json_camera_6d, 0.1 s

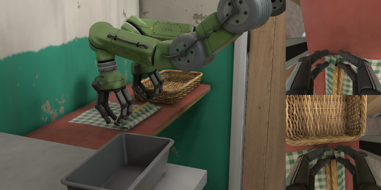R 28 0 1491, 23 91 34, 87 -3 -50, 19, tips 18 -19 146, 18 16 145, -18 16 145, -18 -17 145. L -82 70 1264, 16 97 20, -88 5 47, 24, tips 18 20 147, 18 -20 147, -18 -20 147, -18 20 146. Base. Camera 452, -2 -96 -27
{"right": {"position": [0.028, 0.000, 1.491], "rotation": [0.443, -0.404, 0.800, 0.867, -0.034, -0.497], "gripper": 0.019, "thumb": [0.018, -0.019, 0.146], "index": [0.018, 0.016, 0.145], "middle": [-0.018, 0.016, 0.145], "ring": [-0.018, -0.017, 0.145]}, "left": {"position": [-0.082, 0.070, 1.264], "rotation": [-0.449, 0.252, -0.857, -0.879, 0.049, 0.475], "gripper": 0.024, "thumb": [0.018, 0.020, 0.147], "index": [0.018, -0.020, 0.147], "middle": [-0.018, -0.020, 0.147], "ring": [-0.018, 0.020, 0.146]}, "base": [0.000, 0.000, 0.000]}

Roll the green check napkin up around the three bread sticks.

{"right": {"position": [0.041, 0.004, 1.486], "rotation": [0.440, -0.416, 0.796, 0.863, -0.048, -0.502], "gripper": 0.026, "thumb": [0.018, -0.021, 0.147], "index": [0.018, 0.021, 0.147], "middle": [-0.018, 0.021, 0.146], "ring": [-0.018, -0.021, 0.146]}, "left": {"position": [-0.081, 0.071, 1.263], "rotation": [-0.449, 0.253, -0.857, -0.877, 0.058, 0.477], "gripper": 0.026, "thumb": [0.018, 0.021, 0.147], "index": [0.018, -0.021, 0.147], "middle": [-0.018, -0.021, 0.147], "ring": [-0.018, 0.021, 0.147]}, "base": [0.000, 0.000, 0.000]}
